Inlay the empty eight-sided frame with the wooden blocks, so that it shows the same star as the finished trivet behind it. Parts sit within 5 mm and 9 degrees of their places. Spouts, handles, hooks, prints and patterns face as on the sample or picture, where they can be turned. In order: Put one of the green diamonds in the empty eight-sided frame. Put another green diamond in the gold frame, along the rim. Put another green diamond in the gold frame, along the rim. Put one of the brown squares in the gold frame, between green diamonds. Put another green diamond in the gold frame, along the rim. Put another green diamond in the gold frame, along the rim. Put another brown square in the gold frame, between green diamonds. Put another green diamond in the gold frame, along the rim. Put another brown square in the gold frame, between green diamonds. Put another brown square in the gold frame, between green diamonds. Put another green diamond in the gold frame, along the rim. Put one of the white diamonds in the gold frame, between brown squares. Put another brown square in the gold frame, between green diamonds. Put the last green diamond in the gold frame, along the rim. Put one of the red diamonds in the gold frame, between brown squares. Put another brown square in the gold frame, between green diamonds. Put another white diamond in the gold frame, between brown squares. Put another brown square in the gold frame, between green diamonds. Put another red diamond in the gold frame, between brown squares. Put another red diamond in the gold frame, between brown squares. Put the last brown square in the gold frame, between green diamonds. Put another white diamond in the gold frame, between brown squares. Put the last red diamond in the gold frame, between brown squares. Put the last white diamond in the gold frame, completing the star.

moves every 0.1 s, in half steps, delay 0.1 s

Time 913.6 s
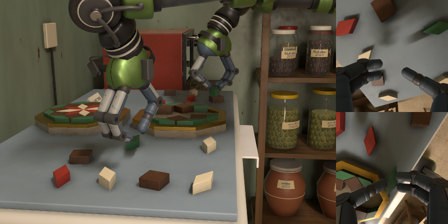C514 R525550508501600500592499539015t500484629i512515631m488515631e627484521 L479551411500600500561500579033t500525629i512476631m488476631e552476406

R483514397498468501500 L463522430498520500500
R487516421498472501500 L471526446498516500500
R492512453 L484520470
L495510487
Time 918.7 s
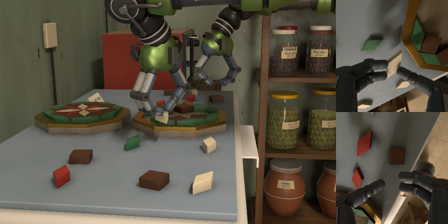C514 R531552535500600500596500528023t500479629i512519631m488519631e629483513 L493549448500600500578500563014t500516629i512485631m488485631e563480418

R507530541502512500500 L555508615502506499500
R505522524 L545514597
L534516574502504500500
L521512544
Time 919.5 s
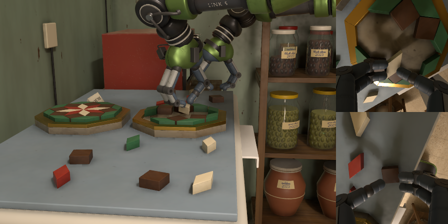C514 R532557543500600500598500520023t500479629i512519631m488519631e627484512 L505552474500600500580500559014t500516629i512485631m488485631e566481424

hold
R502502499t500495500i500505500m500505500 L502498499500502500500
R502506499 L503500497
R500512498 L503504495
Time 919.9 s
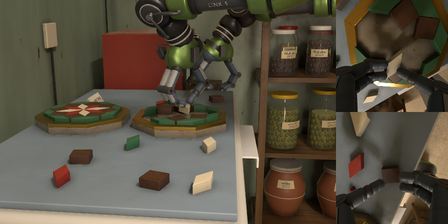C514 R532557543500600500598500520027t500477629i512521631m488521631e627484512 L505552474500600501581500559014t500516629i512485631m488485631e566481424

R500516498 L501510494
R500518498 L501516496
R500516498 L500518498
R500514498 L503518497
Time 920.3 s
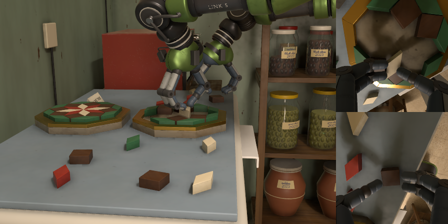C514 R532560543500600500598500520033t500475629i512524631m488524631e626484512 L505554473500600500581500559014t500516629i512485631m488485631e566481424

R500510498 L504516493
R502508499 L503512488
hold
hold
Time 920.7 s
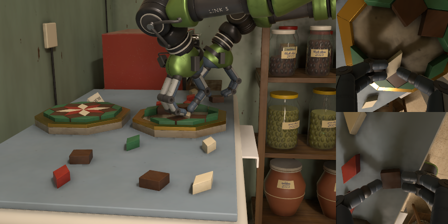C514 R532562543500600500598500520033t500475629i512524631m488524631e626484513 L505557472500600500581500559014t500516629i512485631m488485631e566480424

L502500499
hold
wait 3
L500500498
L501500496
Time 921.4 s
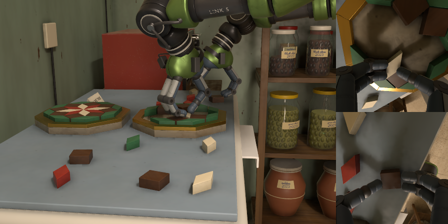C514 R532562543500600500598500520033t500475629i512524631m488524631e626484513 L505557472500600501581500559014t500516629i512485631m488485631e566481424

hold
hold
Rt500504500i500495499m500495499 Lt500495497i500504498m500503499
Rt500505500m500494499 L502496499t500498499i500501500m500501500
Rt500505500i500495500 L502494499t500501500i500499500m500499500
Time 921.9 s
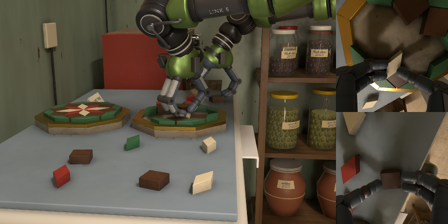C514 R532562543500600500598500520032t500475629i512523631m488524631e626484513 L505557472500600501581500559014t500516629i512485631m488485631e566481424

Rt500500499i500499500m500499500 L500490498500502500500t500502500i500498500m500498500
Rt500501499i500499499m500499499 L497480495500506500500t500504500i500496500m500496500
Rt500503498i500498498m500498498 L492472490500510500500i500496500m500496500
R502496499 L482470479500514500500
